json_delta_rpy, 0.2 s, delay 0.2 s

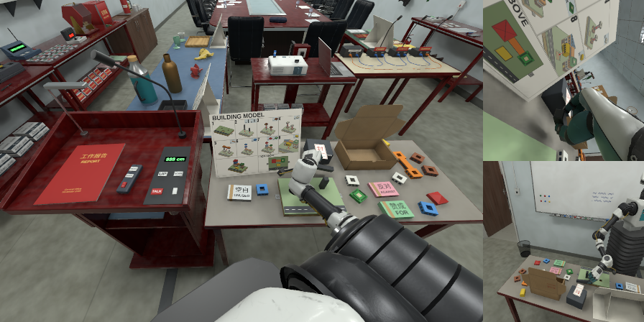R 356 -619 78, -15 -58 -80, 77 -57 27, 5, tips 15 33 124, 15 61 125, 7 45 63, -10 43 56, -22 42 51. Base. Head -31 48. Camera 59 -44 729, 57 -35 -75, -52 -85 0

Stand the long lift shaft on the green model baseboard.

{"arm": {"position": {"x": -1.2, "y": 11.0, "z": 10.5}, "rotation": {"roll": 1.6, "pitch": -6.7, "yaw": -3.5}, "grip": 0.00}}
